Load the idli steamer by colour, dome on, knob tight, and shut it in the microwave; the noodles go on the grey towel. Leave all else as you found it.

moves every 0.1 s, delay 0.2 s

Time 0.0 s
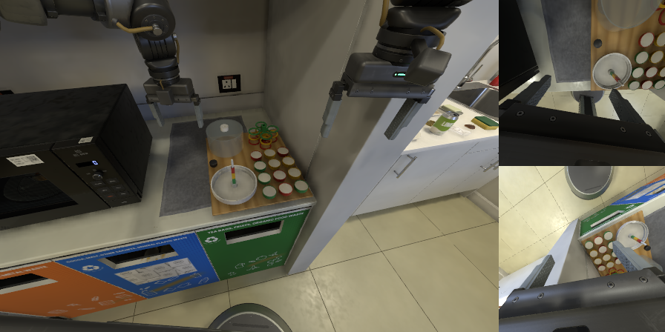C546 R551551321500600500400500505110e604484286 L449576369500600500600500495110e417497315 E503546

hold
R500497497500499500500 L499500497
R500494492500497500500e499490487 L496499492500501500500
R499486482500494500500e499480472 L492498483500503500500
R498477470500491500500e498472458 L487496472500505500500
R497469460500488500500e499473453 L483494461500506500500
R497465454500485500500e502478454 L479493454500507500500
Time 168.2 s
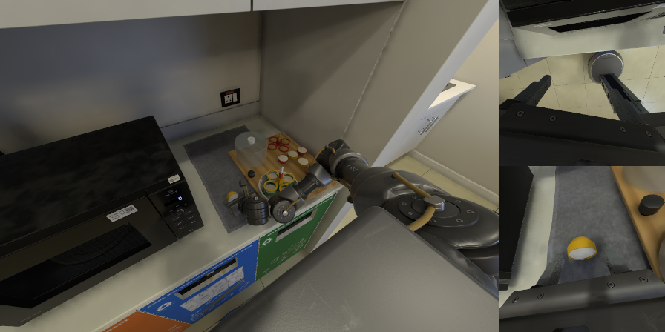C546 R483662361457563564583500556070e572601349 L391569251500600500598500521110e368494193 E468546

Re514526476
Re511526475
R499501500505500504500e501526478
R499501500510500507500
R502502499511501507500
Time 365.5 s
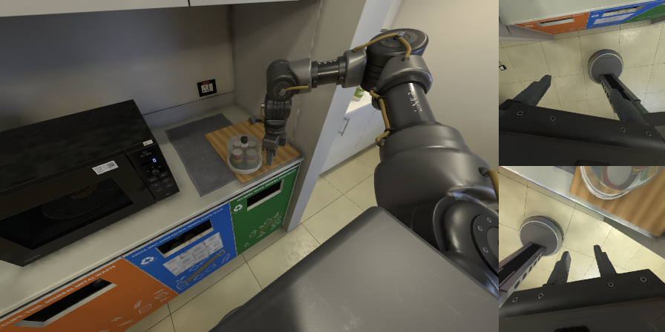C546 R521618375500600500536500593044e576531360 L391568252500600501598500521110e368494194 E468546

hold
hold
hold
hold
hold
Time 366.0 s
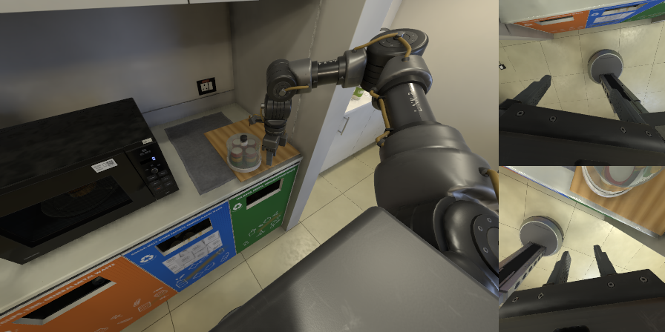C546 R522619375500600500536500593044e577530359 L391568252500600500598500521110e369494192 E468546

hold
hold
hold
R499501499500501501500
R497503497500502501500
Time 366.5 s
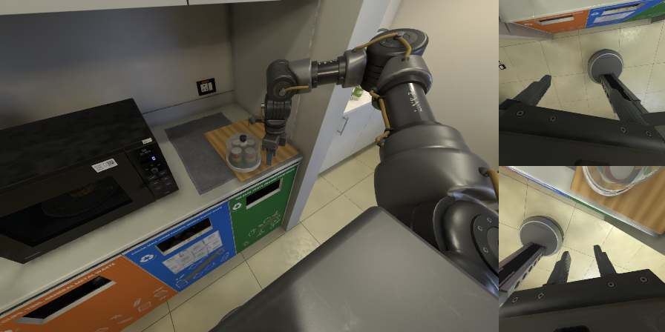C546 R522619375500600500536500593044e577530359 L391568252500600500598500521110e369494192 E468546

R494507496500503502500
R489511495500505504500
R486514494499507505500e502517503
R484516493499509506500e501520503
R482518491499511507500e502522503
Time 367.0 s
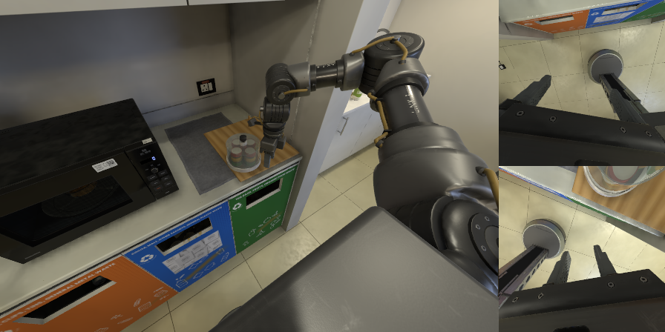C546 R518622373496600500542502591044e577535360 L391568252500600500598500521110e369494193 E468546

R479519488498514508500e501524503
R477520486497516509500e504528503
R476522486496518510500e506531502
R475522486495520511500e507533500 Le500500501
R475521485494523512500e507536498
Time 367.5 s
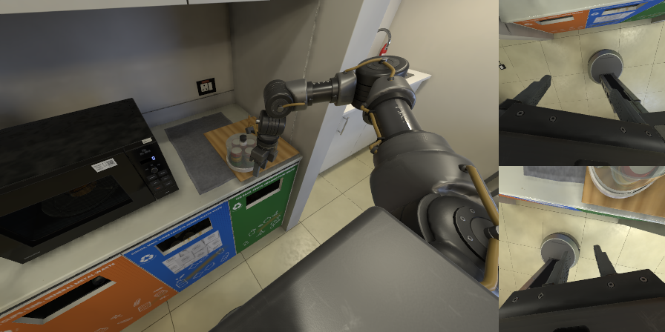C546 R508632368483599499561511579044e577548362 L391568252500600500598500520110e368494193 E468546

R476518485493525513500e509535496
R478517484492528513500e511535494
R479516485491530513500e513537492
R481514487489533514500e515537489
R484512490487535514500e518538486
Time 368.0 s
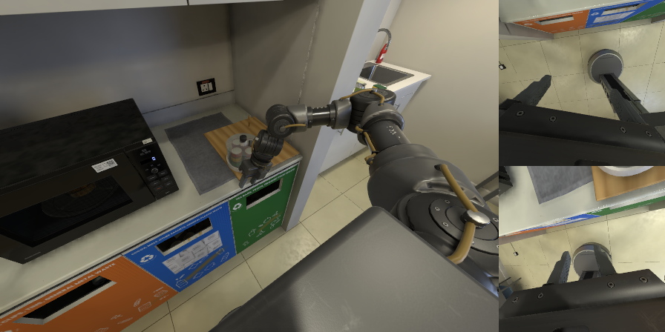C546 R496642360462593499583534543044e582566359 L391568252500600500598500521110e369494193 E468546

R488510493486537514500e519536484
R493509496485538514500e520533482
R498507499484539514500e522531480
R503506502483540513500e523530478
R509505505483541513500e524527476
